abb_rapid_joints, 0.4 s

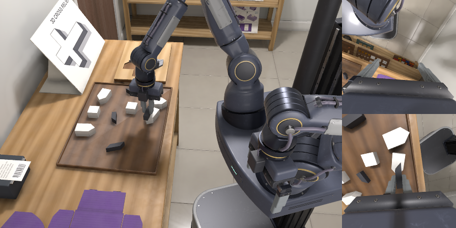R joints 19 24 14 117 -38 44 -36, 391 -260 82, 0 1 -100, -86 51 0, 16. L joints -34 -26 -17 120 -27 92 20, 230 279 296, 0 0 -100, 0 100 0, 110. Torso joints 464. Base. Camera 534 646 930, -18 -70 -69, -97 26 -1
T_ROB_R: MoveAbsJ [18.7,24.1,14.4,117.2,-38.2,44.1,-36.2], vmax, fine, tool0;
T_ROB_R: g_MoveTo 16.2;
T_ROB_L: MoveAbsJ [-34.1,-26.3,-17.4,120.4,-26.5,91.7,19.7], vmax, fine, tool0;
T_ROB_L: g_MoveTo 110.0;
Set_torso [463.7];
Set_base [0.0,0.0,0.0];

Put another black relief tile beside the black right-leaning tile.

T_ROB_R: MoveAbsJ [35.8,19.4,12.7,113.9,-33.2,43.6,-62.2], vmax, fine, tool0;
T_ROB_R: g_MoveTo 9.2;
T_ROB_L: MoveAbsJ [-34.1,-26.3,-17.3,120.4,-26.5,91.7,19.7], vmax, fine, tool0;
Set_base [0.1,-0.3,0.0];
